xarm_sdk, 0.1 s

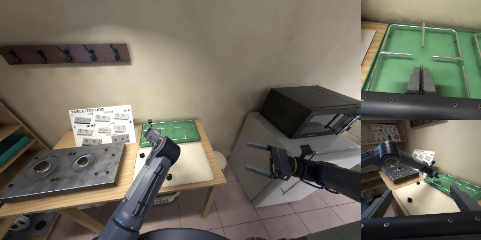R 364 -278 314, 41 90 -12, 91 -41 3, 110. L 764 223 51, 74 15 -66, 19 -98 -1, 5. Base. Camera 60 0 727, 79 1 -61, 2 -100 0
right.set_servo_cartesian([363.7, -278.1, 314.3, 164.4, -83.0, 81.1])
right.set_gripper_position(850)
left.set_servo_cartesian([763.7, 222.9, 51.3, -179.5, -48.9, 10.6])
left.set_gripper_position(38)
base.move(0.0, 0.0, 0.0)

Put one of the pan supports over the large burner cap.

right.set_servo_cartesian([363.7, -278.0, 314.4, 163.9, -83.0, 81.6])
left.set_servo_cartesian([756.8, 222.1, 75.3, -179.7, -49.0, 10.7])
left.set_gripper_position(0)
